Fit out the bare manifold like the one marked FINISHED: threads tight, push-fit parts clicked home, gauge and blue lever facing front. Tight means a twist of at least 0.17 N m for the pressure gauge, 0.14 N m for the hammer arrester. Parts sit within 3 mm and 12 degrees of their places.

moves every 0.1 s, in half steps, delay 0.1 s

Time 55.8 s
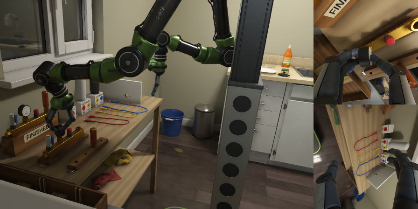C519 R490577558442580519425439525126t500425646i512574647m488574647e592539570 L409611490484598492586518547017t500517643i512480646m488486644e485533468

L505496496499624498500t500479491i500519493m500514494
L505498496499610498500m500515493
L503498497500592500500t500481492i500519493m500514494
L503498497498574501500t500477489i500522491m500517492
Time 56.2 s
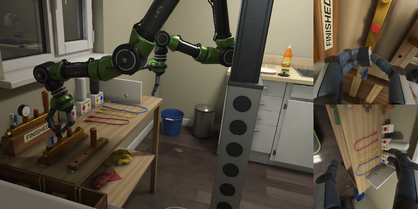C519 R490577558442580519425439525126t500425646i512574647m488574647e592539570 L409611490483598504596517480018t500517643i512479646m488486644e483531471

L503498497498558501500t500474487i500525490m500519491
L504498498498546501500t500471485i500528488m500522489
L504498498500532500500
Lt500472485
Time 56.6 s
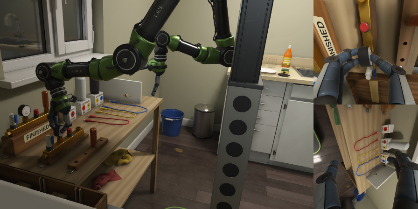C519 R490577558442580519425439525126t500425646i512574647m488574647e592539570 L409611490486599509583517447017t500517643i512479646m488486644e483531472

hold
hold
hold
L504498498501508502500
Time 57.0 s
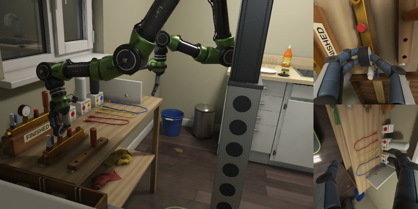C519 R490577558442580519425439525126t500425646i512574647m488574647e592539570 L409611490487599511579517441017t500517643i512478646m488486644e483532472

L504498498501516502500
L504498498500522500500
L502498499498522501500
Li500530486
